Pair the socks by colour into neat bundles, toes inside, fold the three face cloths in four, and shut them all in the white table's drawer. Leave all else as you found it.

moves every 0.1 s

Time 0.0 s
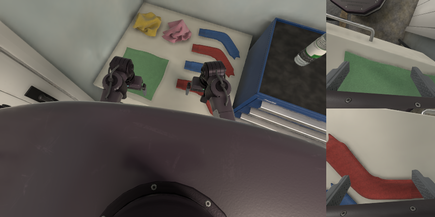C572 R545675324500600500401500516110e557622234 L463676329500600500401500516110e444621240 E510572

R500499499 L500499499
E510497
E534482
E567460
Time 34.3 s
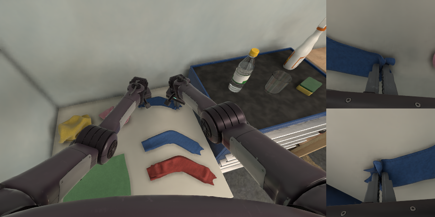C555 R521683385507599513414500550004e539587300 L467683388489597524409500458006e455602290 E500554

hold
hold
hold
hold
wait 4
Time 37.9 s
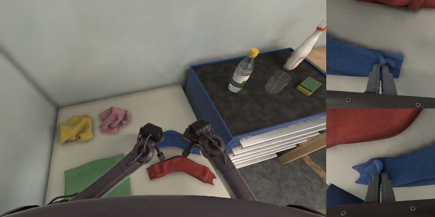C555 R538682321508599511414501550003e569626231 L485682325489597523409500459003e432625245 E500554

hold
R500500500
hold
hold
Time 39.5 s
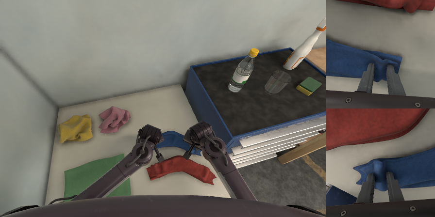C555 R539682320507599512414500550025e569625230 L483682324490597523409500459025e431625244 E500554

R502500498 L497501498
R502500498500500500505 L498501498500500500504
R502500498 L497500498
R502500498500500500504 L497500498500500500505
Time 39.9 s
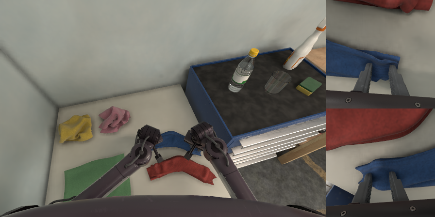C555 R540683320507599512414500550033e569625229 L482682323490597523409500459033e431625243 E500554

R502501498 L497500498
R501500498500500500504 L497501499500500500504
R502500498 L497501499
R502500498 L498500498
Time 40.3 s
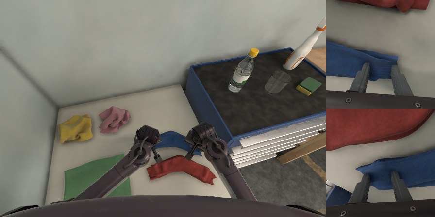C555 R541683320507599512414500550038e569625229 L481682323490597523409500459037e431625242 E500554

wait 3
L499501499
hold
hold
R500490500 L499491500
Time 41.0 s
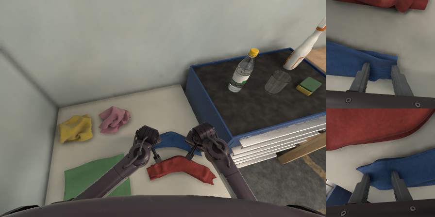C555 R541682319507599511414501550038e569625228 L481682323490597523409500459038e430625242 E500554

R500479501 L499481500
R499477501 L500477501
R499482500 L498479499
R499486500 L492481496499500500500
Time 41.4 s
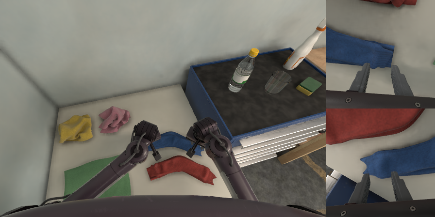C555 R541674320507599512414500550037e568625228 L480673323490597523409500459038e427624244 E500554

R500489499 L484483493497500499500
R500490499 L474484489497500499500
R500492499 L466486486497500499500
R499494499 L458487483497500499500
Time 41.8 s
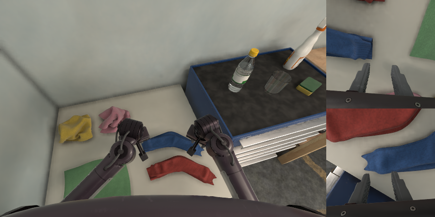C555 R541670320507599512414500550037e567625229 L468666318492598518409500459038e424624236 E500554

R499496499 L457489482497500499500
L472494488
L491498496
hold
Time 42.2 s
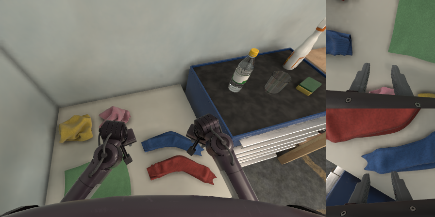C555 R541669320507599512414501550037e567626229 L458664314493598516409500459038e423623226 E500554

R501500500
hold
hold
hold
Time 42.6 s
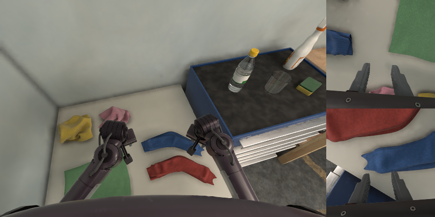C555 R541669320507599512414501550037e567626229 L458664314492598516409500459038e423623226 E500554

R499499498 L501499499
hold
hold
hold
R501508498501499500500
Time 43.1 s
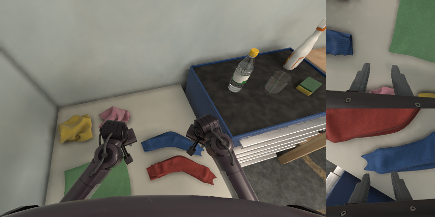C555 R541669320507599512414501550037e567626229 L458664314492598516409500459038e423623227 E500554

R501516496
R500520495500499500500
R500520495
R500519496
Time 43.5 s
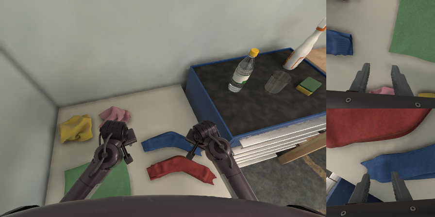C555 R541677318507599512413501549037e569625227 L458664314492598516409500459038e423623227 E500554

R501518496500499500500
R500510497
R500503498
hold
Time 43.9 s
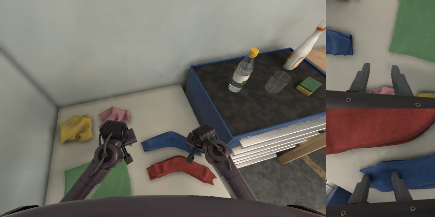C555 R541682317507599512412501548038e570625227 L458664314492598516409500459038e423623227 E500554

hold
hold
hold
R500499500
hold
R500500500
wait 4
R500501499
R500502500
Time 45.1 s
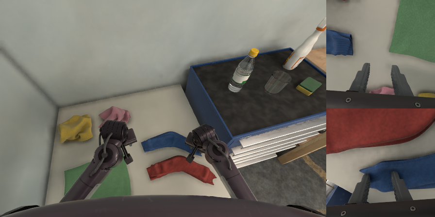C555 R541683318507599512412500548037e570625227 L458664314492598516409500459038e423623227 E500554

hold
hold
R501502499
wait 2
R500502499500500500490
R499502500
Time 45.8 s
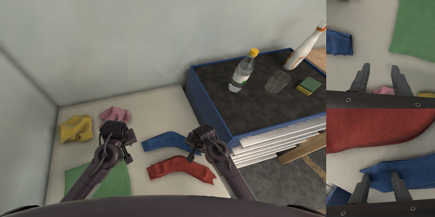C555 R541683318507599512412500548037e570625227 L458664314492598516409500459038e423623227 E500554

R498503500
R497502501
R497502501
R498503500500500500490
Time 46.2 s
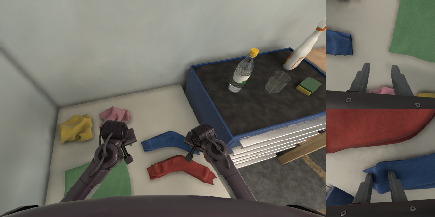C555 R540683319507599512412500548027e570625228 L458664314492598516409500459038e423623227 E500554

R498503500500500500490
R498503499499500500496
R498503499500500500491
R498503500500500499500
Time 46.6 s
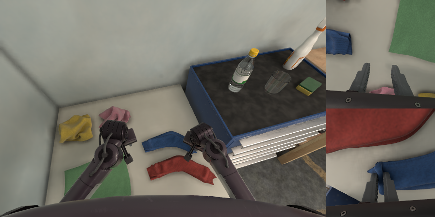C555 R539683320506599513412499548008e569625229 L458664314492598516409500459038e423623227 E500554

R498503500499500499497
hold
R499504499500500500500
hold
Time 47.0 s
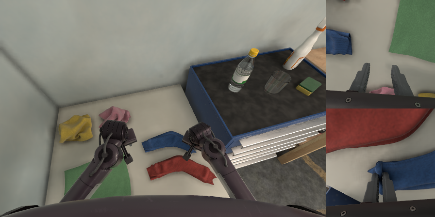C555 R538683320507599512413500549006e569625230 L458664314492598516409500459038e423623227 E500554

R500503499
hold
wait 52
R498497499500498500500
R496489500500496500500
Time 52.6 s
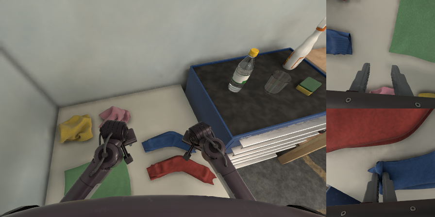C555 R537682320507599512412500547006e569625230 L458664314492598516409500459038e423623227 E500554

R495485502500496500500
R494484503500496500500
R492485503500496500500
R490486504500496500500
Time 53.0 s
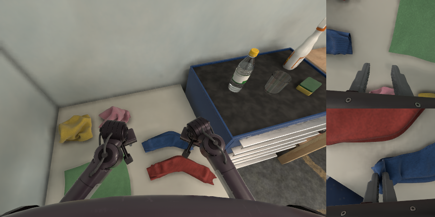C555 R534675321506599512409500541006e567626231 L458664314492598516409500459038e423623227 E500554

R489488506500496500500
R488491506500496500500
R487492506500496500500
R486493507500496500500
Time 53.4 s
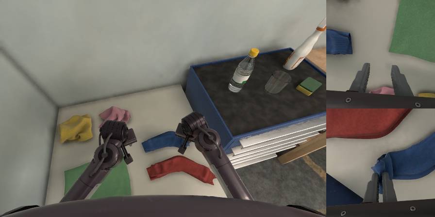C555 R529671324505599513407500536006e565626236 L458664314492598516409500459038e423623227 E500554

R485496506500496500500
R485498505500495500500
R485500503500495500500
R484502501500495501500
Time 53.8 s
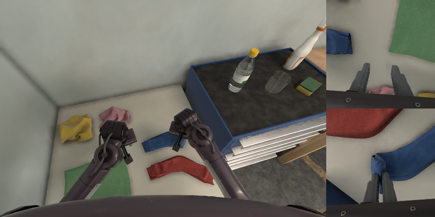C555 R522671327504599513404501529006e563626240 L458664314492598516409500459038e423623226 E500554

R484505502501495501500
R485508502501495500500
R489511501500495500500
R492513500500494500500
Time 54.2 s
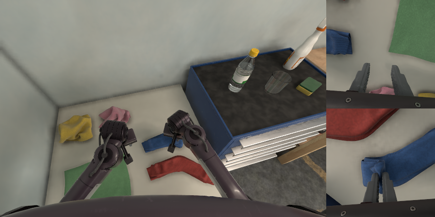C555 R516675328503599513402500521006e561626243 L458664314492598516409500459038e423623226 E500554

R494514500500494500500
R497514500500495500490
R498509499
hold
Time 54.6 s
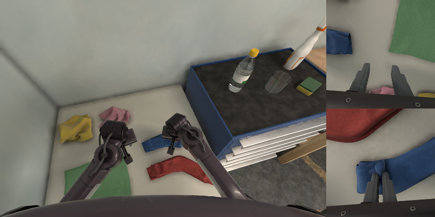C555 R514680328502599513401500516006e561626244 L458664314492598516409500459038e423623226 E500554

hold
hold
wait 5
R497500500500500500511
R493500500500500500527
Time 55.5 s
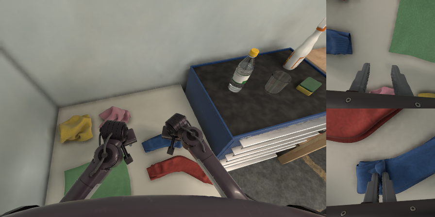C555 R514680328503599513401500516005e561626245 L458664314492598516409500459038e423623226 E500554

R492499501
R493499501500499500540
R494499500
R495498499501500500530
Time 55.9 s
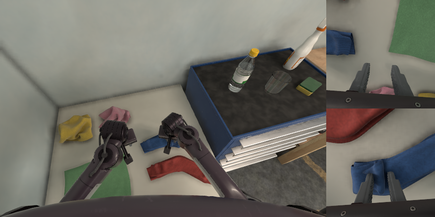C555 R511680328503599513401501515031e560626246 L458664314492598516409500459038e423623226 E500554

R496496500
R497495500500500501504
R497493500
R498492499500500500500
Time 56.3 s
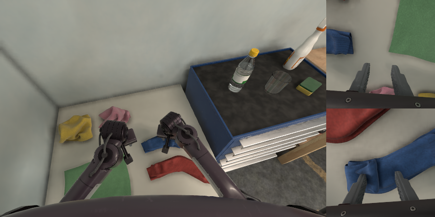C555 R509678329502599514401500515050e559626247 L458664314492598516409500459038e423623226 E500554

R499494500
hold
hold
hold
R501497499 L501497499
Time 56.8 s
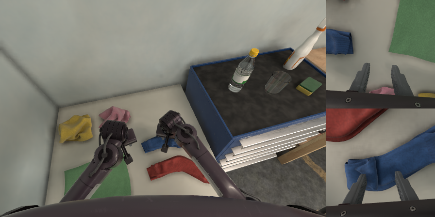C555 R508677329502599514401500516050e559626247 L458664314492598516409500459038e423623226 E500554

R501492499e499493501 L501492499e502494501
R500485499e499484501 L500485499e503486501
R500479499e499480501 L500479499e502480501
R501474498e499479500 L501474498e500480503
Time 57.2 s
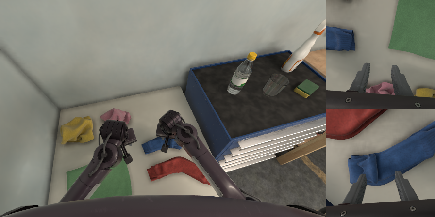C555 R508676329502599514401500515050e559626247 L458663314492598516409500459038e423623226 E500554

R501474499e498480500 L501474499e500480503
R500478499e499480501 L500479499e502481502
R501482499e499480501 L500481499e502481501
R501481499e499480501 L501480499e502481502
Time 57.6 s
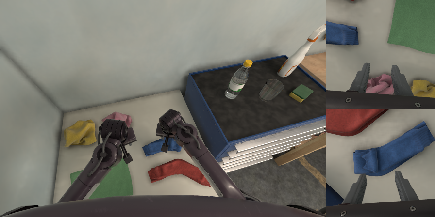C555 R509675329502599514401500515050e559626247 L458662314492598516409500459038e423623227 E500554

R501479499e499480501 L501479499e502481502
R500480499e499480501 L500481499500500500500e502481501
R500481499e499480501 L500481499e502481501
R501483499e500480501 L501483499e502481501
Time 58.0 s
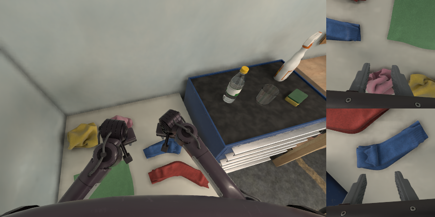C555 R508675329502599514401500515050e559626247 L458662314492598516409500459038e423623227 E500554

R501489499e501483501 L501489499e503484499
Le503492499
hold
hold
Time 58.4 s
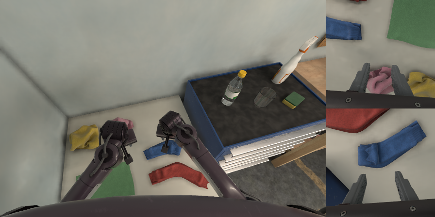C555 R509677329502599514401500516050e559626247 L458665314492598516409500459038e423623226 E500554

L500498499
hold
R499500499500502500500 L495501497
R495503498499508501500 L481506492500502500500
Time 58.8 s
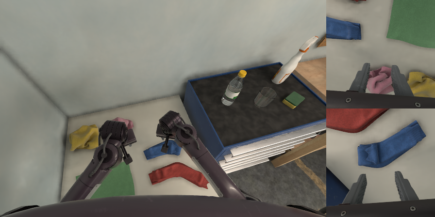C555 R508677329502599513401500517050e559626247 L457665314492598516409500459038e423623225 E500554

R492505497498513502500 L469511488500503500500
R490506496498515502500 L466513486500503501500
R490507496499515502500 L468513487501503501500
R490508496498515502500 L470513488501503501500
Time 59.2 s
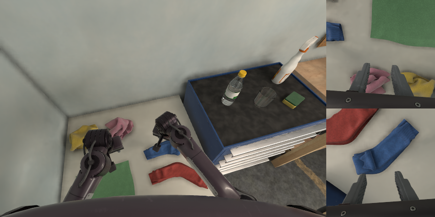C555 R504680328502599510407498537050e556626249 L443670309493598517407500463038e432621212 E500554

R490508496498515502500 L473513489500503501500
R489508497498515502500 L477514491500502502500
R488509496499515502497 L480514491501502502500
R487510496499515502500 L481514491500502501500
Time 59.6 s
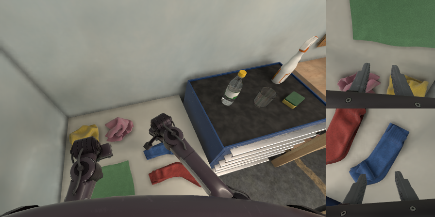C555 R499684326501600507419497558050e552625250 L432677304492598517406498467038e443620205 E500554

R487510495499515501495 L483514492500502501500
R487510495498515501500 L484514492501502501500
R488509496499512501500 L487512493
R494504498500506501500 L494506496
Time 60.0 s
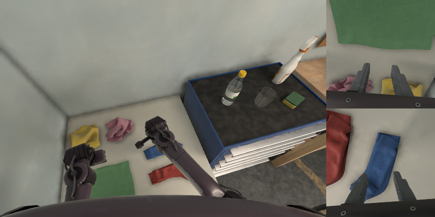C555 R493689325501600504433498574045e548624251 L425683301492598518405498470038e453619205 E500554

Re501500503
R499501499500502500500 L500500499
R494505498499507500497 L495506496500501501500
R489509496499511501500 L491510495
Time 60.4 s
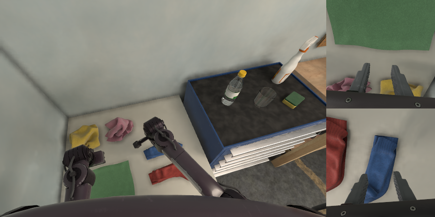C555 R491690324501600503438498578045e546624252 L424685301491598518405497470038e454619205 E500554

R492506497e496499505 L493507496500501500500
R498501498500502500500e503499506 L498502498
Re504499506
hold
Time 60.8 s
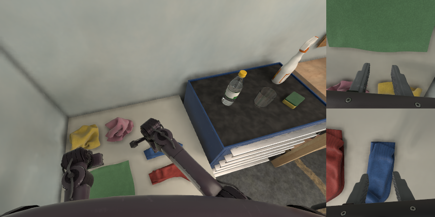C555 R489692324501600503443498582042e547624254 L422687300492598518404497471038e456619205 E500554

R501500499e502499506
R496503498499504501500e499498508 L498503498
R490508497499510501500 L494509496500501500500e499501500
R488509497499510501500 L494510496e497500499
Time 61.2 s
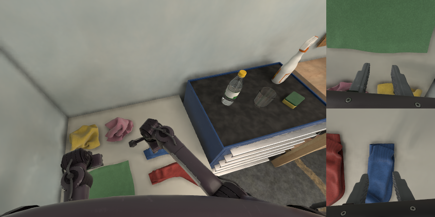C555 R487694323501600502449499586042e546623257 L421689299492598518404497472038e456619205 E500554

R493504497e497497508 L497505497e498500500
Re502497511
Re504497512
Re503496513
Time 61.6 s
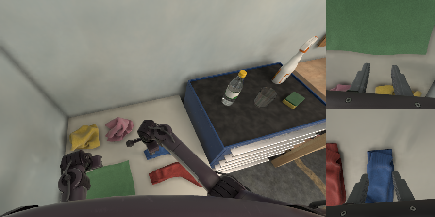C555 R485695323501600502453499588042e547622261 L420690299492598518404497472038e456619205 E500554

Re502495514
Re502495515
R500500499500501500496e501494516 L500500499
R495504498499505501500e497494513 L499504498501501501500
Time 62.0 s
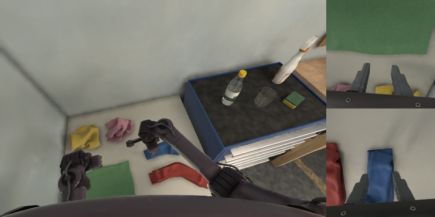C555 R485695323501600502454499589042e548620267 L420690299492598518404497472038e456619205 E500554

R489510496498511501500 L497510497501502501500
R489509496499510500500 L497510496
L499504498
R500500499
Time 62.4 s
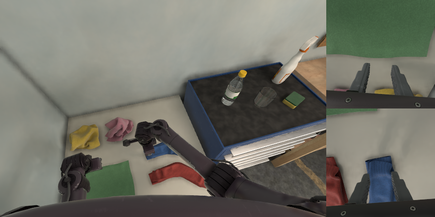C555 R481699322501600500464500593038e545618268 L419694298491598519404497474038e457619205 E500554

hold
hold
hold
hold
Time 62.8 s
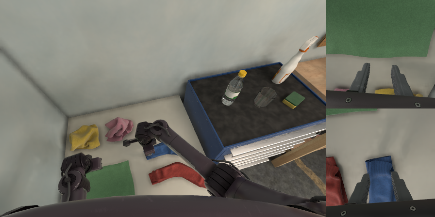C555 R481699322500600500464500593038e545618268 L419694298491598519404497474038e456619205 E500554

R500506499
R500513498500500501497
R500516498
R500514498e497495508
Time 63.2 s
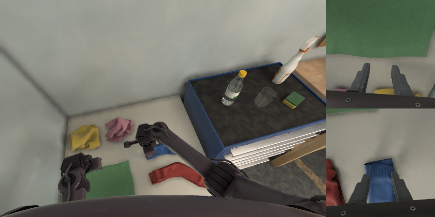C555 R481704322500600500464500593038e544618269 L419694298491598519404497474038e456619206 E500554

R500508498e498494511
Re499494511
R502501499
R501506499
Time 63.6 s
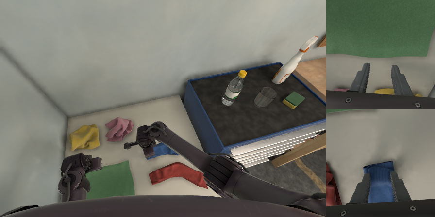C555 R481706321500600500464500593035e544616273 L419694298491598519404497474038e457619205 E500554

R501512497
R500508498500500500497
R501502499500500500508
hold
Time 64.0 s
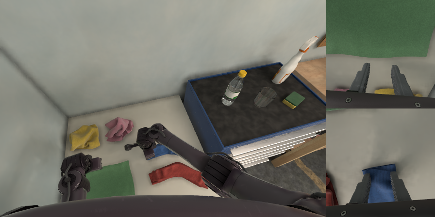C555 R481710321500600500464500593035e543615273 L419694298491598519404497474038e457619205 E500554

hold
hold
hold
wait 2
R501499499500500500503
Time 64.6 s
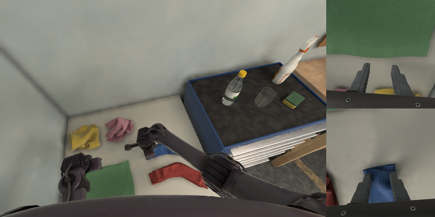C555 R481710321500600500464500593033e543615273 L419694298491598519404497474038e457619205 E500554

hold
R501499499500500500497
hold
hold
R501500499500500500508
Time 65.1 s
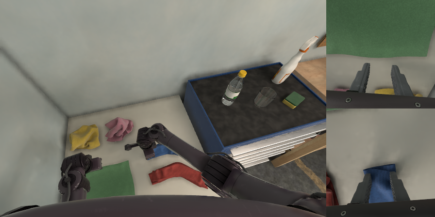C555 R481710321500600500464500593032e543615273 L419694298491598519404497474038e456619205 E500554

R501502499
R501503500
R501503499
hold
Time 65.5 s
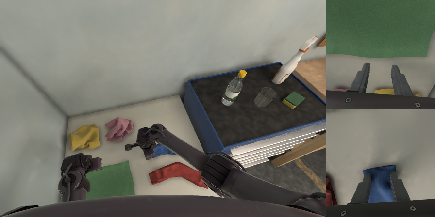C555 R481711321500600500464500593033e542615274 L419694298491598519404497474038e456619206 E500554

hold
hold
hold
R501502499500500500494
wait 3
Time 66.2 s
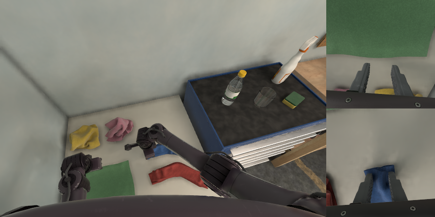C555 R481710322500600500464500593027e542615274 L419694298491598519404497474038e456619206 E500554

hold
hold
R502502498500500500496
hold
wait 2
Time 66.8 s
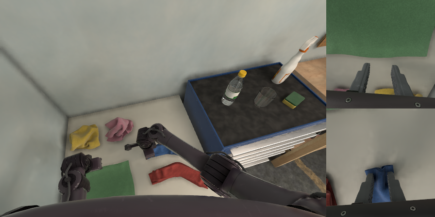C555 R481710322500600500464500593024e542615274 L419694298491598519404497474038e456619206 E500554

R502502498500500500494
R502503498
hold
hold
R502502498500500500494
